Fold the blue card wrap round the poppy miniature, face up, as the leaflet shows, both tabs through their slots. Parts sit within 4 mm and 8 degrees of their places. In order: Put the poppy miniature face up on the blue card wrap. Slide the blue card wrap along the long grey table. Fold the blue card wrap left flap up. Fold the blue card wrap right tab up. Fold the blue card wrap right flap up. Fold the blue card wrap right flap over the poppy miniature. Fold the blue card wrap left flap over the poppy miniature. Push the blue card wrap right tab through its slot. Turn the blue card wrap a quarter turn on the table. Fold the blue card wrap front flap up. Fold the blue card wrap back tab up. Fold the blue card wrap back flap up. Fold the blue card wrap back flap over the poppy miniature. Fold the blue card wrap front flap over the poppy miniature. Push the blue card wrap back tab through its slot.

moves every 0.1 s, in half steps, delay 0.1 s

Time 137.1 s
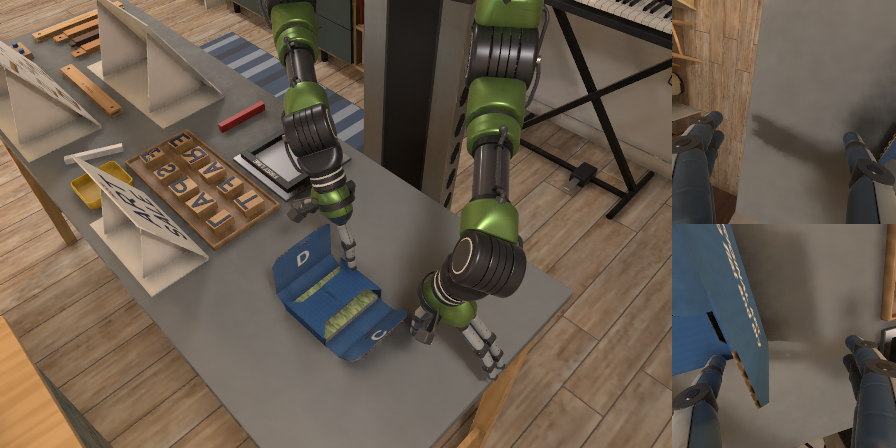C548 R495698420491599513443485581126t500425646i512574647m488573647e478619511 L545699360518597486424523561126t500576646i512426647m488426647e565615438

hold
L491508510
Rt500499500 L481514518
L469514531499500498500
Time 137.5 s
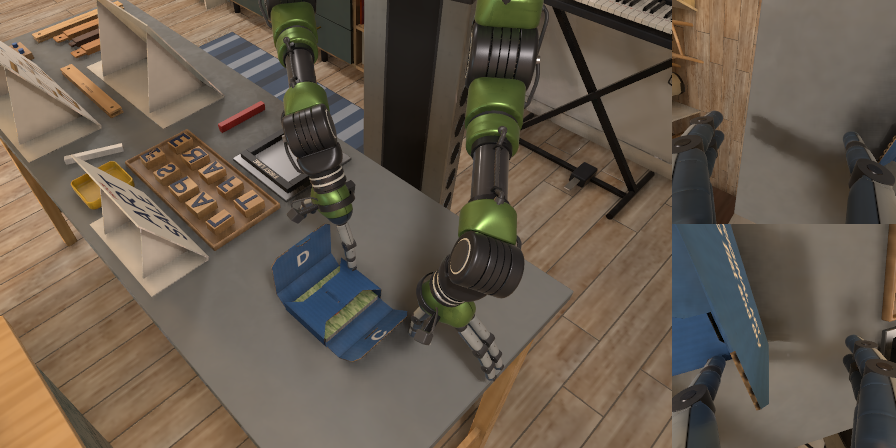C548 R495698420491599512443485581126t500425645i512574647m488573647e478619511 L544700360518597485424524561126t500576646i512426647m488426647e565615438

L464508540
L461504543
L466502539
L473506530
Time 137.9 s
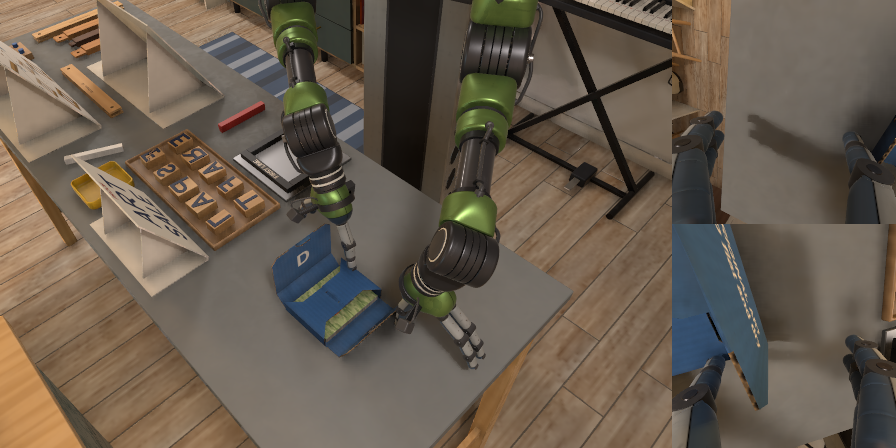C548 R495698420491599512443485581126t500425645i512574647m488573647e478619511 L538702366519597485424525561126t500575646i512426647m488426647e564616442

Rt500499500 L481510523t500500499
L487508516
L490504513
L493496509
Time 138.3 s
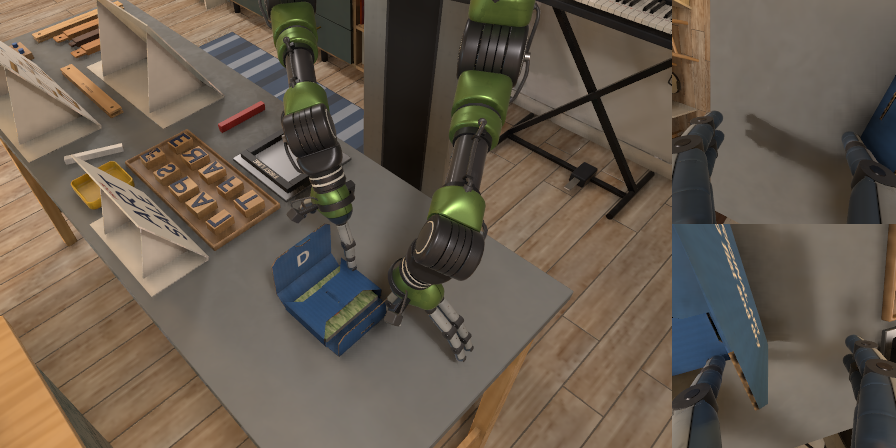C548 R495698420491599512443485581126t500425646i512574647m488573647e478619511 L535703370519597485424524561126t500573646i512426647m488426647e563617445

L496490506t500503499
L496486506
L496484506t500506498
Rt500498499 L494482507
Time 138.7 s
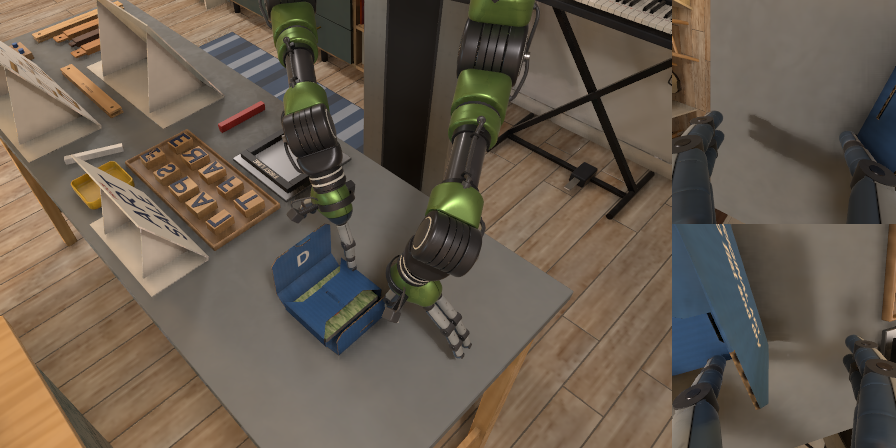C548 R495698420491599512443485581126t500425646i512574647m488573647e478619511 L534702371519597485424525561126t500571647i512426647m488426647e563617446

L495482509t500507497
L493482509t500508497
Rt500498499 L492484512
L490486513t500508496
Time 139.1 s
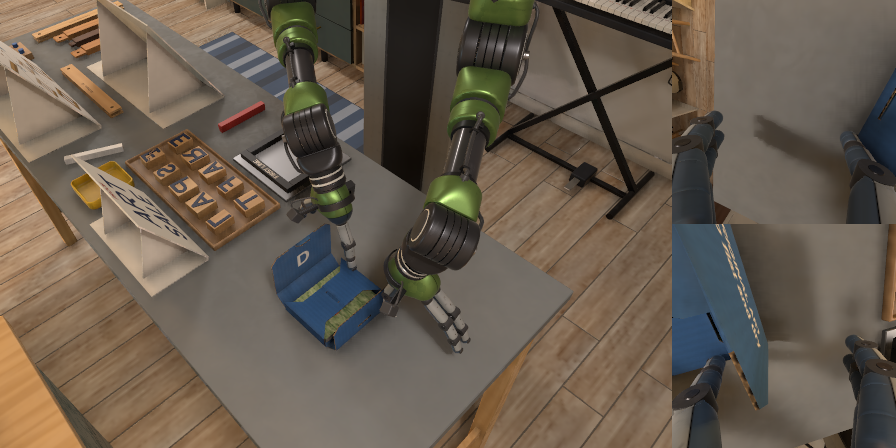C548 R495698420491599512443485581126t500425646i512574647m488573647e478619511 L534699372520597485424525561126t500573646i512426647m488426647e564618448

L489488515
L487490516t500507496
L487490516t500507497
L491484510
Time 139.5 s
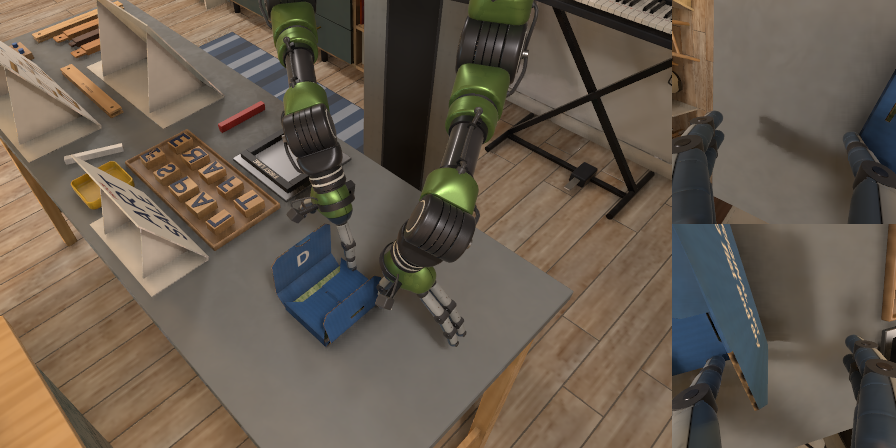C548 R495698420491599512443485581126t500425645i512574647m488573647e478619511 L532697374519597485424525561126t500575645i512426647m488426647e564618450

Rt500499499 L498476505
L502474510
L504478520t500502499
L504490531
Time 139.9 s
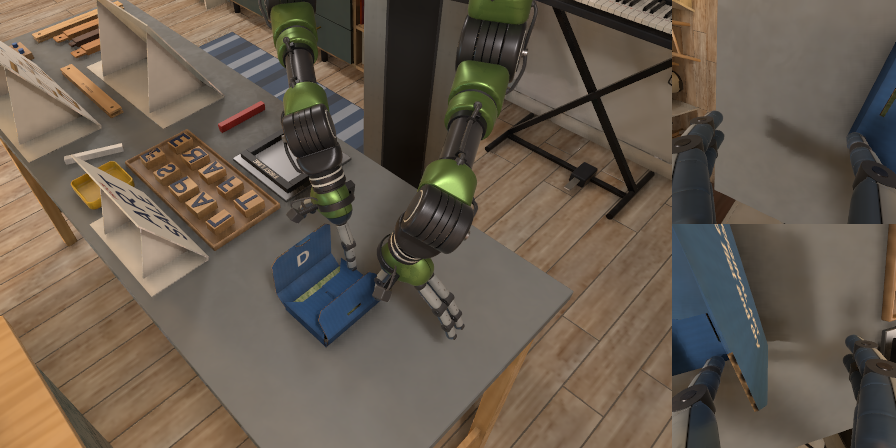C548 R495698420491599512443485581126t500425645i512574647m488573647e478619511 L531693375519597485424524561126t500579644i512426647m488426647e564618451

R500506504 L501500534t500501500
L495508530t500500501
L490512523t500499500
L491514514t500498500
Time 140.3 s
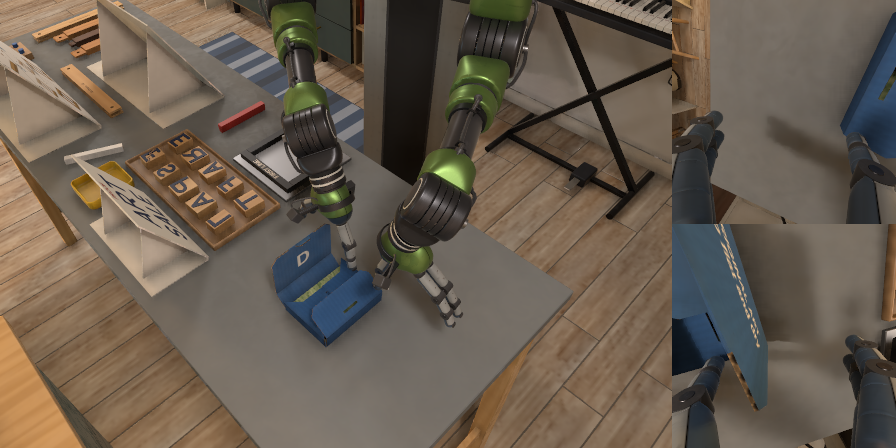C548 R495698420491599512443485581126t500424645i512574647m488573647e478619511 L531693380519597485424524561126t500579645i512426647m488426647e566619456

L493516509t500498500
L500514504
R500504504t500500501 L503512501t500498501
R497494503 L504508499t500497501
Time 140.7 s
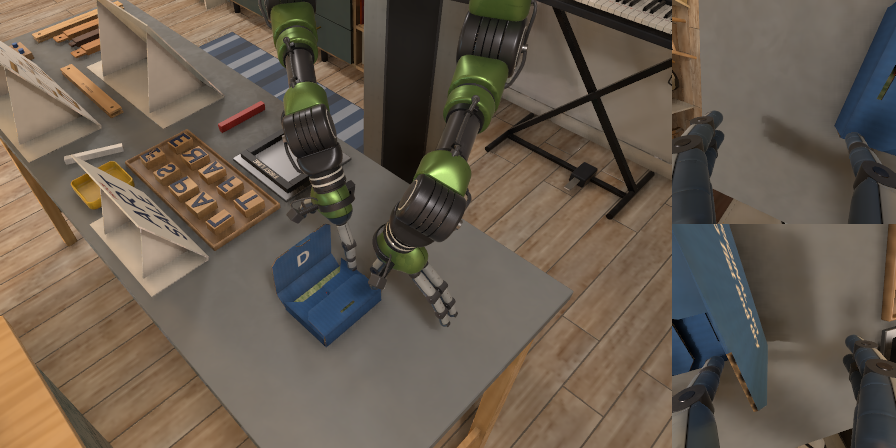C548 R495698420491599513443485581126t500424645i512574647m488573647e478619511 L530696381519597485424524561126t500578644i512426647m488426647e566619456

R497480503
R495454504 Lt500496502
R496426506t500501500 Lt500495502
R495402509 Lt500495503
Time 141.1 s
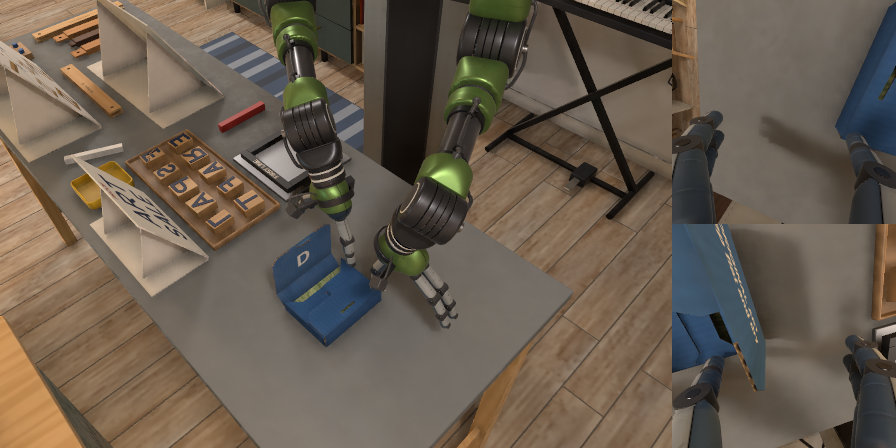C548 R494693421490599514443483580126t500424646i512574647m488573647e478619511 L530696381518597486424523561126t500578644i512426647m488426647e566619456

R491390510 Lt500494503
R476396520503500501500 Lt500494503
R456414535505500502500
R432444551506500504500
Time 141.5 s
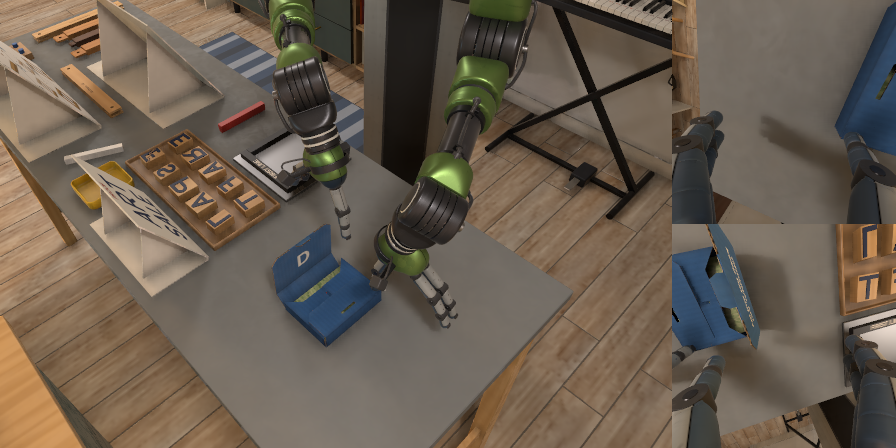C548 R491676423490598514443483580126t500425645i512574647m488573647e478620515 L530696381518597486424523561126t500576645i512426647m488426647e566619456

R417472561507500506500 L503504501497500497500t500494502
R414502564509500505500
R421530557509500505500
R450564537 Lt500496502
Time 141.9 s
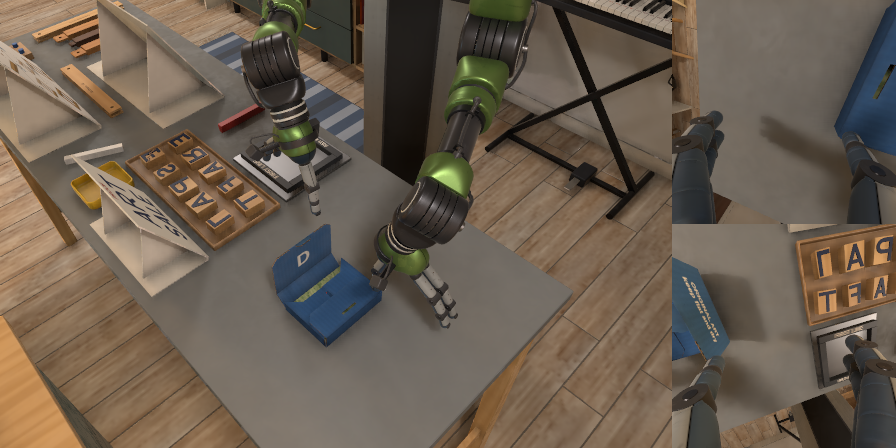C548 R477671433488598518444478580126t500425645i512574647m488573647e476620522 L530696381517597486424522561126t500574646i512426647m488426647e566619456

R481590512
R514588486
R532568468 Lt500497501
R529538471 Lt500498501
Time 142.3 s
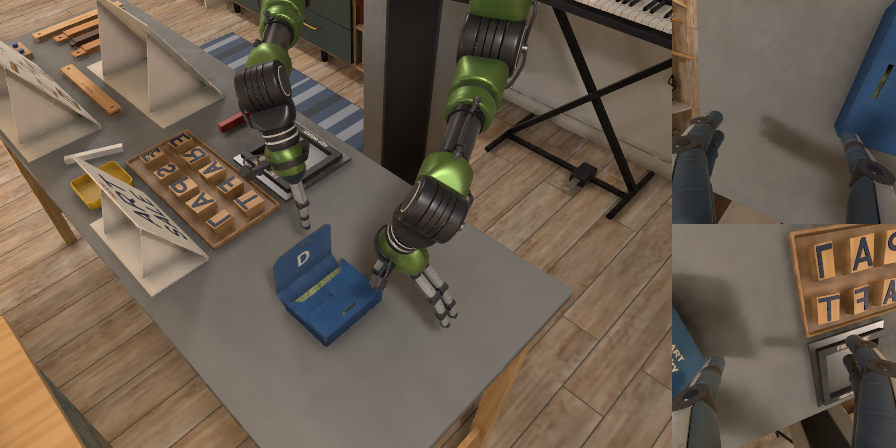C548 R474685435486597520444476579126t500425645i512574647m488573647e476620524 L530696381517597486424522561126t500574646i512426647m488426647e566619456

R517516484
Lt500498501
hold
hold
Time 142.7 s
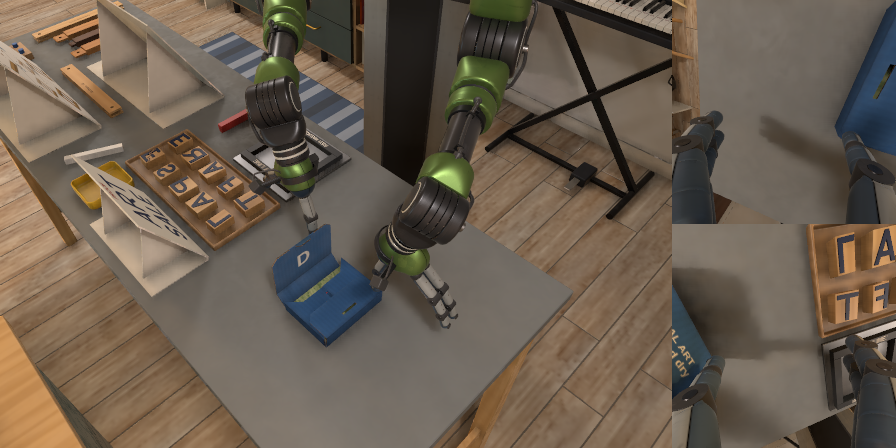C548 R477689431486597520444476579126t500425645i512574647m488573647e476620520 L530696381517597486424522561126t500574646i512426647m488426647e566619456

R526494474 L507506495
R548490448 L512506491t500498500
R553498444 L513506490
R539514459
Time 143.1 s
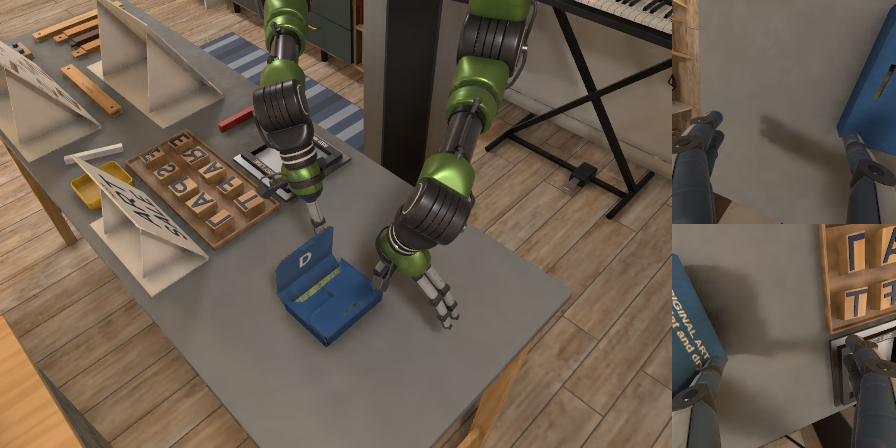C548 R482688426486597520444476579126t500425645i512574647m488573647e477620516 L531696380518597486424522561126t500575645i512426647m488426647e566619456

R523530478494500496500
R512536491488500492500 Lt500496502
R501534504486500491500
R495530509488500492500 Lt500495503
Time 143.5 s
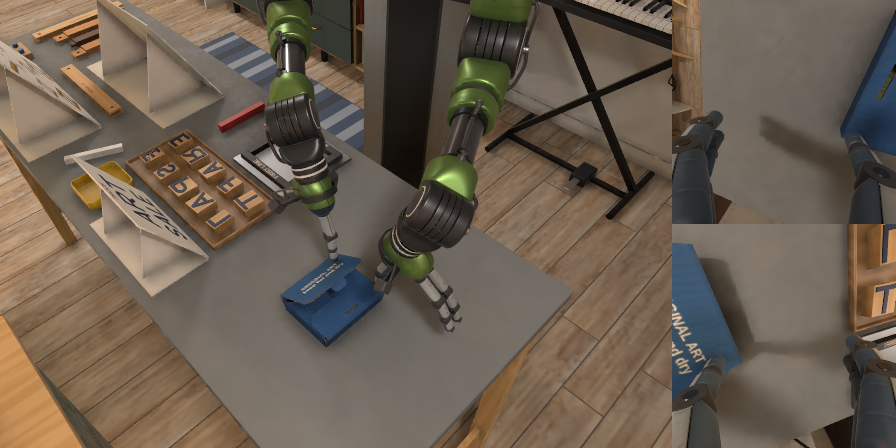C548 R486693422489598516443480580126t500425645i512574647m488573647e477619511 L531696380517597486424522561126t500577644i512426647m488426647e566619455

R493522509491500495500 Lt500494503
R495518509494500496500
R498514505495500498500
R501510502
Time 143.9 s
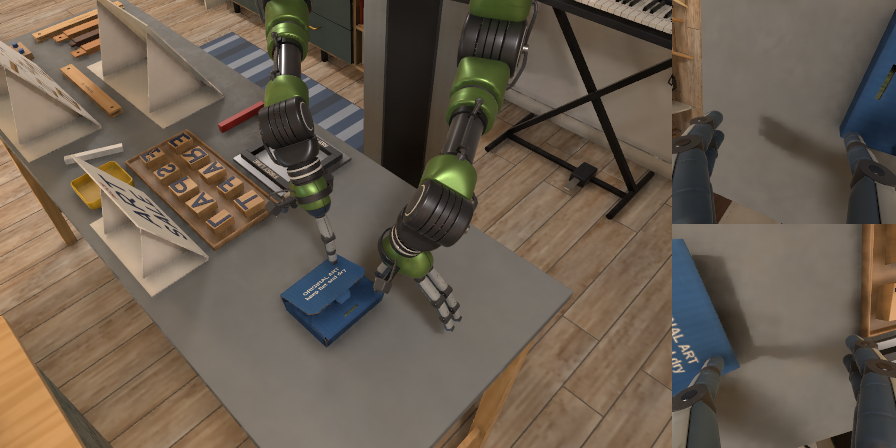C548 R485696423493599510443487581126t500424645i512574647m488573647e477620515 L531696380517597486424522561126t500576645i512426647m488426647e566619455

R504506499t500502501 Lt500494502
R507502495
R510500492
R511498489t500502501
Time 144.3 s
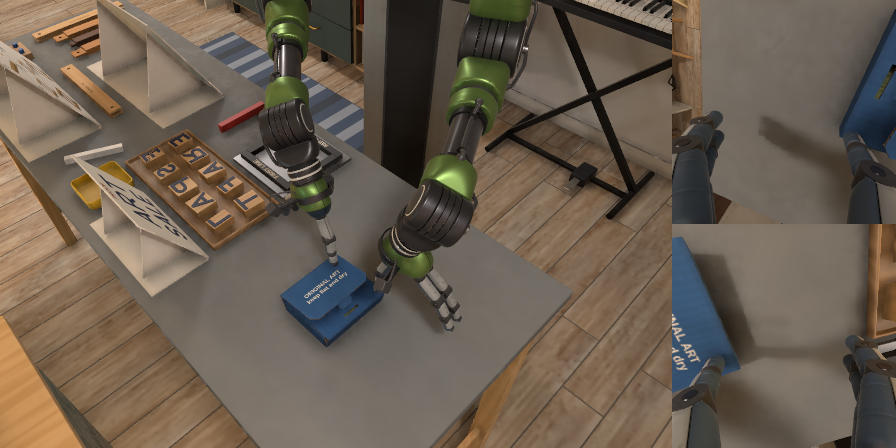C548 R486697422493599509443489581126t500425645i512574647m488573647e477620516 L531696380517597486424522561126t500576645i512426647m488426647e566619455

R511498489
R510500492 Lt500494503
R509502494
R507502495
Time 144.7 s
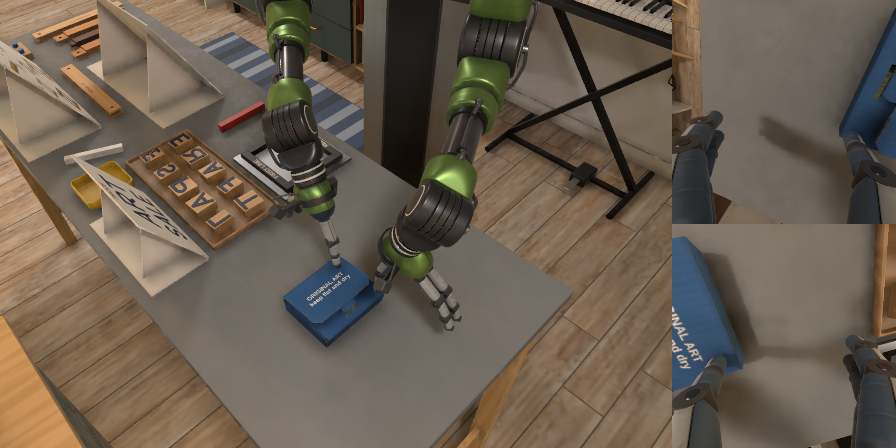C548 R488697420493599509443489581126t500426646i512574647m488573647e477620514 L531696380517597486424522561126t500575645i512426647m488426647e566619455

Rt500499500
Lt500494502
hold
Rt500499499
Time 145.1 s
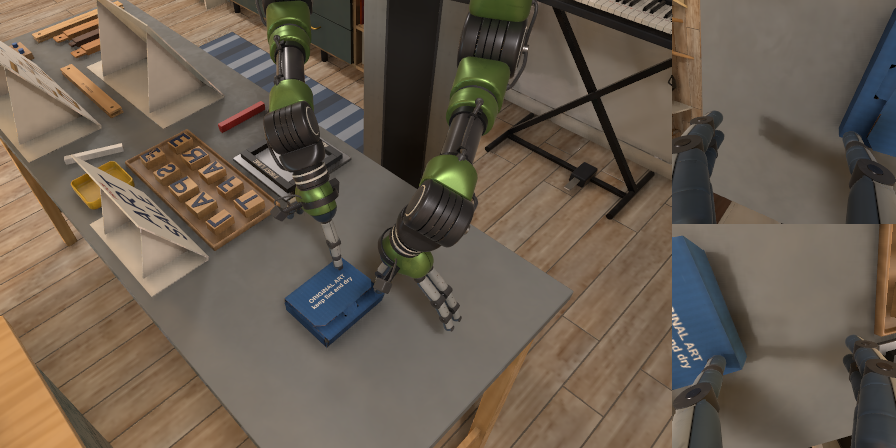C548 R488697420493599509443489581126t500425646i512574647m488573647e477619513 L531696380517598486424522561126t500575646i512426647m488426647e566619455

hold
R502500499
R508500493
R516500485
R522500480
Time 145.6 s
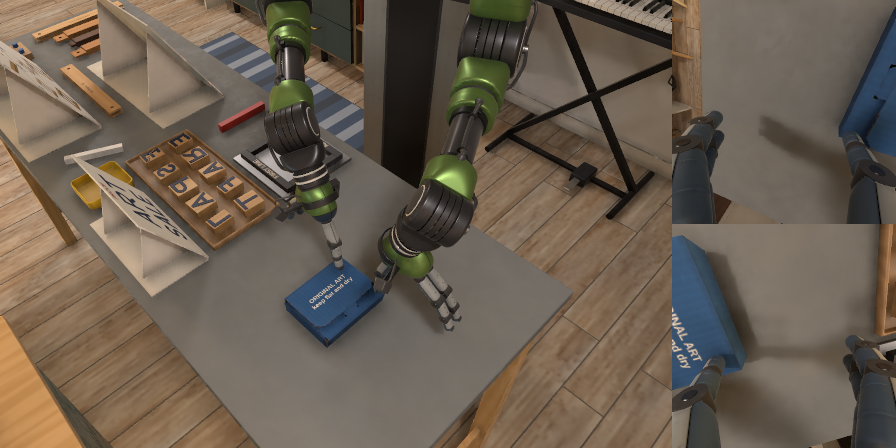C548 R489697420493599509443488581126t500425645i512574647m488573647e477619512 L531696380517598486424522561126t500575646i512426647m488426647e566619455

R522500479
L506498498
L510490492t500495502
L523490478
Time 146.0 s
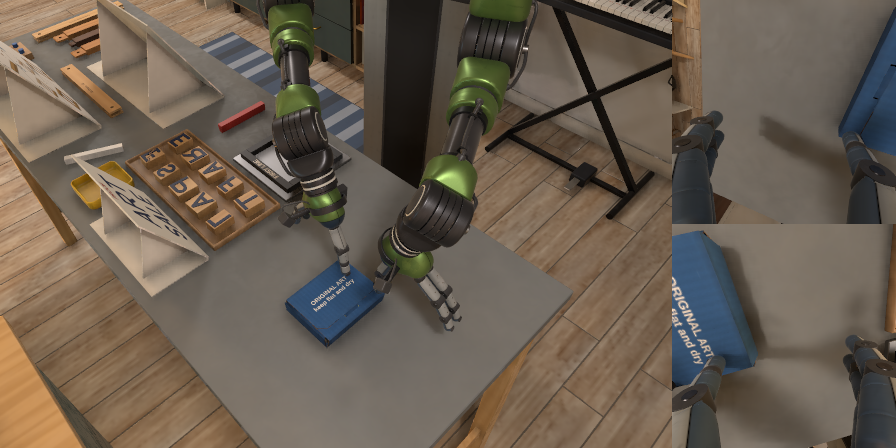C548 R492697416493599510443488581126t500425645i512574647m488573647e478619509 L531696380517597486424522561126t500574646i512426647m488426647e566619455

L531496464
L518510458t500503499
L499524464t500504498
L483524483t500505498
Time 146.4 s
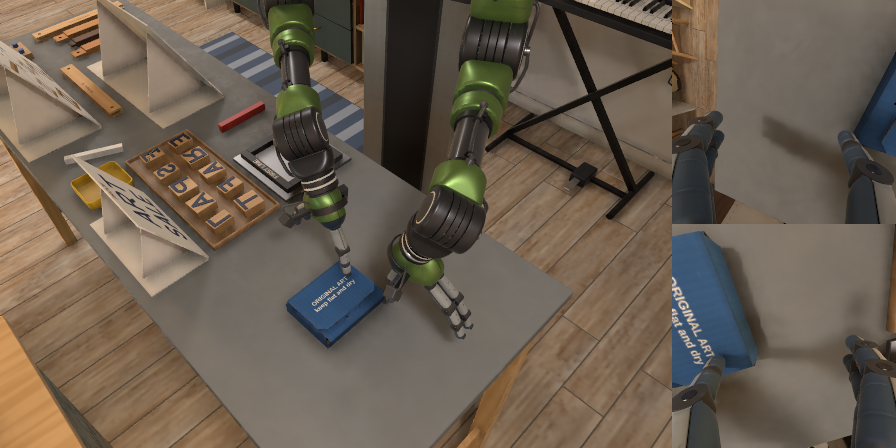C548 R492697416493599509443488581126t500425645i512574647m488573647e478619509 L535696375519597485424524561126t500570647i512426647m488426647e565619452

L480516504t500503499
Rt500499500 L485506510
hold
hold
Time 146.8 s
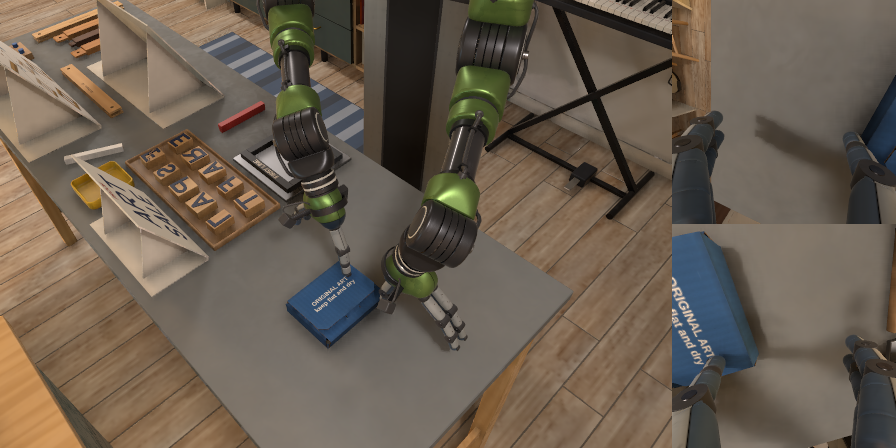C548 R492697416493599509443488581126t500425645i512574647m488573647e478619509 L532699373519597485424524561126t500575646i512426647m488426647e564618449

hold
hold
L497498503
L494498507
R503500501 L493498509
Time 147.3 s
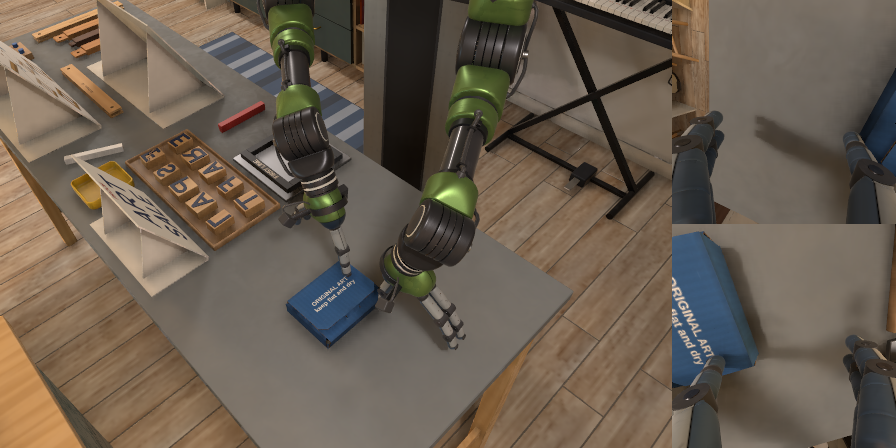C548 R492697416493599509443488581126t500425646i512574647m488573647e478619509 L532699373519597485424524561126t500575646i512426647m488426647e564618449

L495498509
L497500508t500501499
L497500508
hold
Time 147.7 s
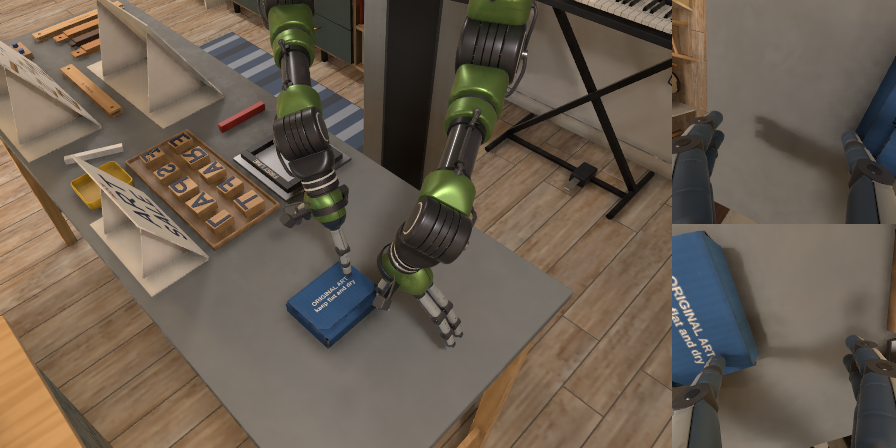C548 R492697416493599509443488581126t500425646i512574647m488573647e478619509 L531699374519597485424524561126t500573646i512426647m488426647e564618450

Lt500503498
Lt500504498
Lt500505498
L499498503
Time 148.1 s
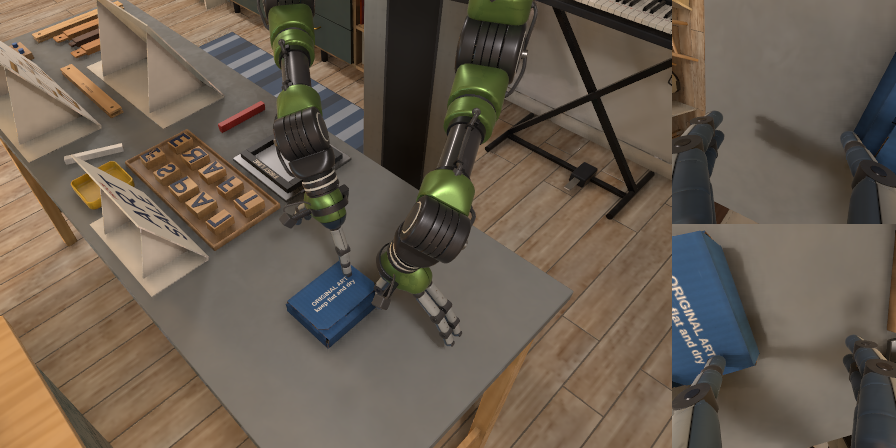C548 R492697416493599509443488581126t500425646i512574647m488573647e478619509 L531699374519597485424524561126t500573646i512426647m488426647e564618450

hold
Lt500505498
Rt500498499
hold
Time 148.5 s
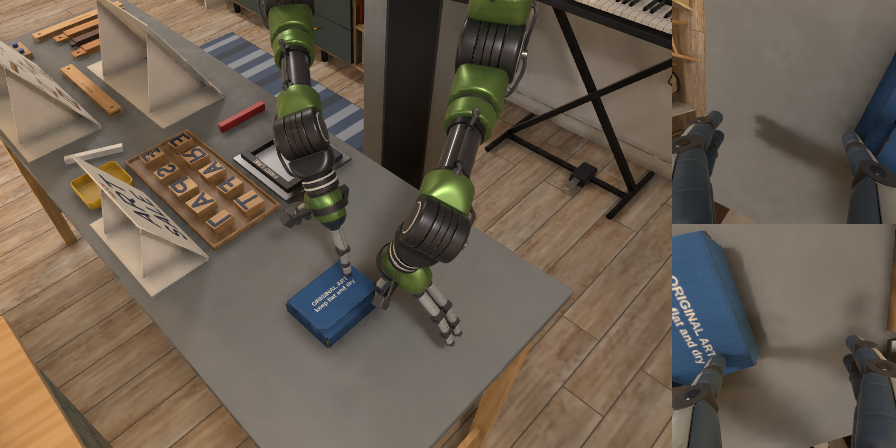C548 R492697416493599509443488581126t500425646i512574647m488573647e478619509 L531699374519597485424524561126t500574646i512426647m488426647e564618450

R500502500 L497498503
R502502499 Lt500505498
L496498506
hold
Rt500497498 Lt500506498
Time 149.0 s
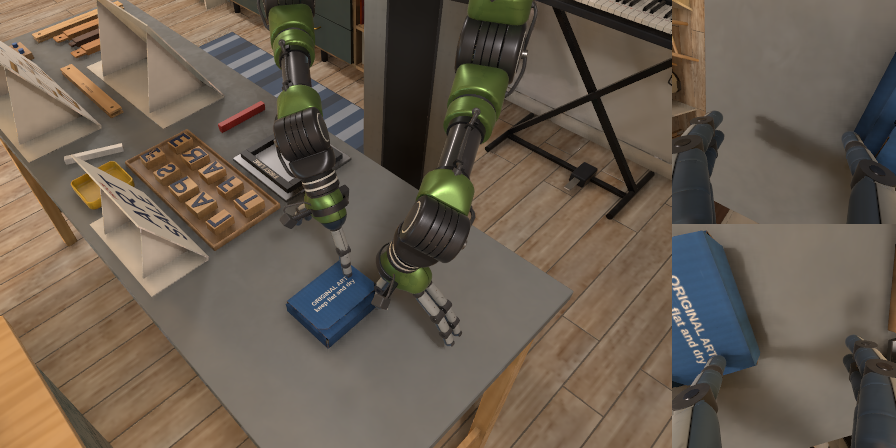C548 R492697415493599509443488581126t500426646i512574647m488573647e478619508 L531699375519597485424525561126t500574646i512426647m488426647e564618450

hold
hold
Lt500505497
hold
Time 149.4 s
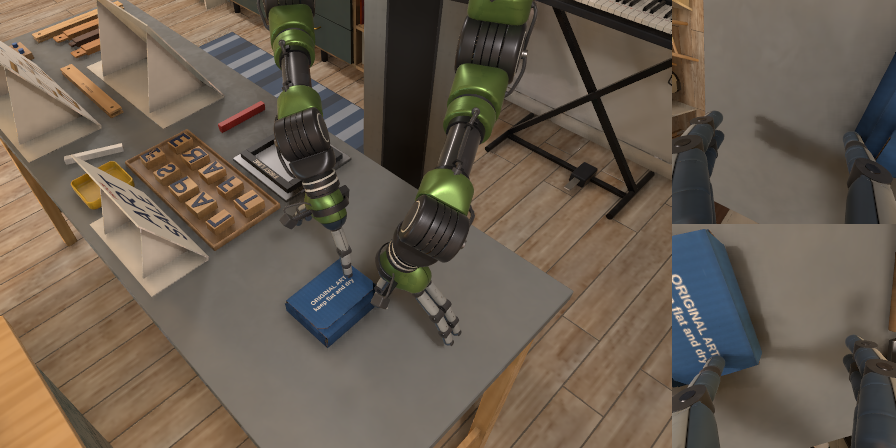C548 R493697415493599509443488581126t500425645i512574647m488573647e478619508 L531699375519597485424525561126t500576646i512426647m488426647e564618450

R501500502
Rt500498500
Lt500504498
R501502502t500499500
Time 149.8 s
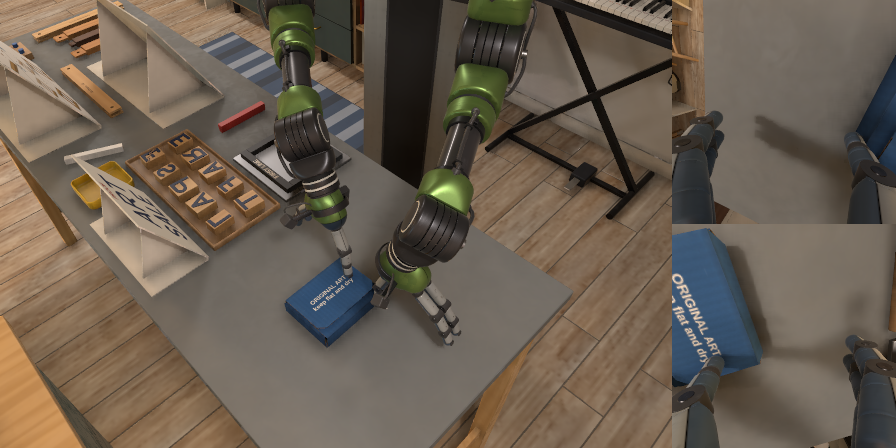C548 R493697415493599509443488581126t500424645i512574647m488573647e478619508 L531699375519597485424525561126t500577645i512426647m488426647e564618450

Lt500503499
R502504499
Rt500499500 Lt500502499
hold
hold
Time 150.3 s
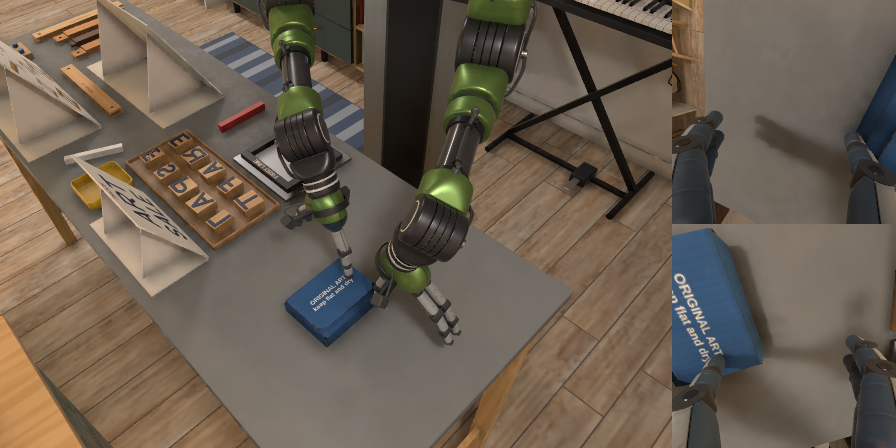C548 R493697415493599509443489581126t500425645i512574647m488573647e478619508 L530699375519597485424525561126t500576645i512426647m488426647e564618450

hold
hold
hold
Lt500503499
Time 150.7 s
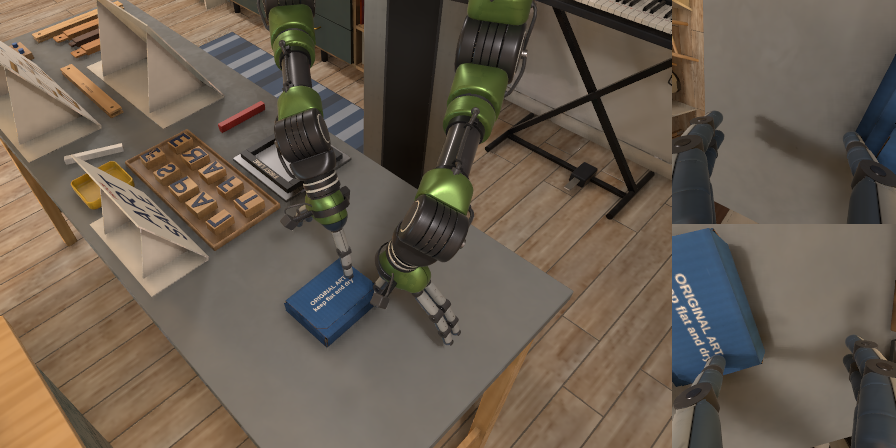C548 R493697415493599509443489581126t500425646i512574647m488573647e478619508 L530699375519597485424525561126t500575645i512426647m488426647e564618450

hold
Rt500499499
L501498502
R500502504t500498498
R498502505 L502498499
hold
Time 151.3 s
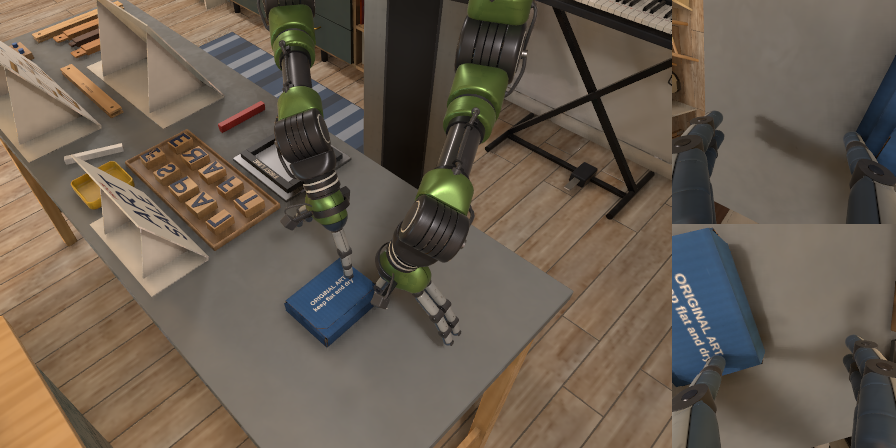C548 R493697415493599509443489581126t500425645i512574647m488573647e478619508 L531699375519597485424525561126t500576645i512426647m488426647e564618450

Lt500501499
hold
Rt500500501
Lt500499500
Rt500501501
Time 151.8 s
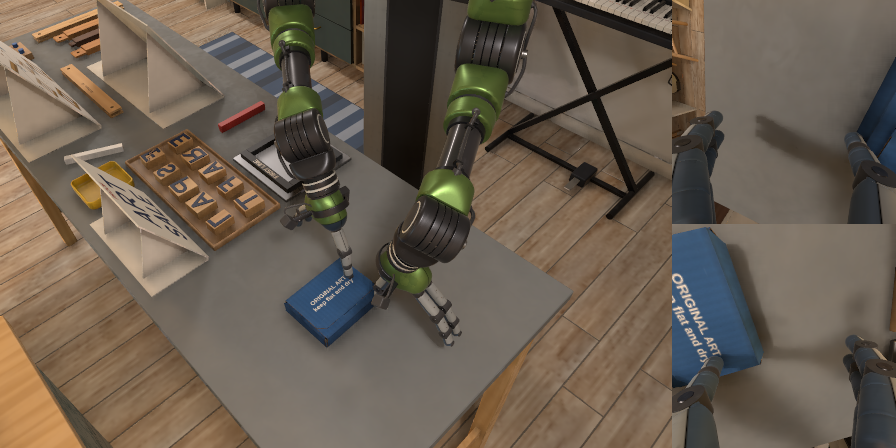C548 R493697415493599509443488581126t500423645i512574647m488573647e478619508 L531699375519597485424524561126t500577645i512426647m488426647e564618450

Lt500499501
hold
Rt500501501
hold
hold
